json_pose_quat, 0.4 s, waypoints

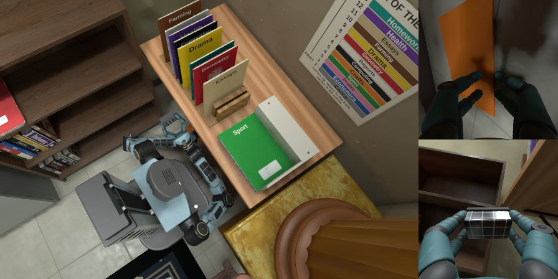R 250 267 605, -9 82 57, 98 -3 21, 67, tips 19 -42 132, 19 41 132, -19 41 132, -19 -42 132. L 403 292 37, 56 12 -82, -80 -18 -57, 19, tips 19 18 131, 19 -18 131, -19 -18 131, -19 18 131. Base. Camera 121 -196 1724, 20 24 -95, 82 -56 3
{"right": {"position": [0.250, 0.267, 0.605], "rotation": [0.579, -0.262, -0.384, -0.670], "gripper": 0.067, "thumb": [0.019, -0.042, 0.132], "index": [0.019, 0.041, 0.132], "middle": [-0.019, 0.041, 0.132], "ring": [-0.019, -0.042, 0.132]}, "left": {"position": [0.403, 0.292, 0.037], "rotation": [0.231, -0.744, 0.597, -0.188], "gripper": 0.019, "thumb": [0.019, 0.018, 0.131], "index": [0.019, -0.018, 0.131], "middle": [-0.019, -0.018, 0.131], "ring": [-0.019, 0.018, 0.131]}, "base": [0.000, 0.000, 0.000]}

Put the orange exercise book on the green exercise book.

{"right": {"gripper": 0.052, "thumb": [0.019, -0.023, 0.130], "index": [0.018, 0.011, 0.127], "middle": [-0.020, 0.010, 0.126], "ring": [-0.020, -0.011, 0.126]}, "left": {"position": [0.409, 0.291, 0.022], "rotation": [0.234, -0.763, 0.576, -0.177], "thumb": [0.019, 0.019, 0.131], "middle": [-0.019, -0.019, 0.131], "ring": [-0.019, 0.019, 0.131]}}
